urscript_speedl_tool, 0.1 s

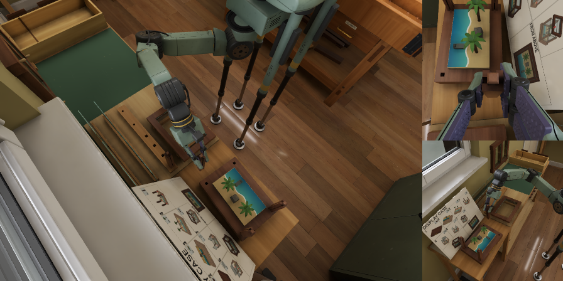R 13 709 242, 37 79 -49, -80 0 -60, 19. Base. Camera 894, 6 91 40, 100 -7 0

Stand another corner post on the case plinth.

speedl(in_tool([0.053, 0.016, 0.138, 0.00, 0.00, 0.00]), a=5)
rq_move(255)
set_base([0.000, 0.000, 0.00])
